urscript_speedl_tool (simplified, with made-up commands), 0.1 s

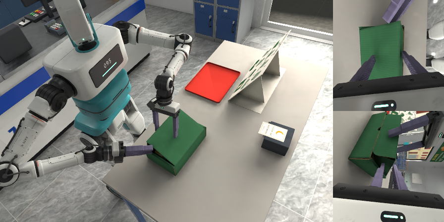R -185 914 566, 94 27 19, 30 -94 -14, 26. L -109 908 655, -7 96 -26, -87 7 49, 90. Base. Camera 1818, -9 75 65, 99 12 0

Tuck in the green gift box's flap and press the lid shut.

right: speedl(in_tool([0.004, 0.001, -0.016, 0.00, 0.00, 0.00]), a=5)
right: rq_move(203)
left: speedl(in_tool([0.000, 0.000, 0.000, 0.00, 0.00, 0.00]), a=5)
left: rq_move(77)
set_base([0.000, 0.000, 0.00])
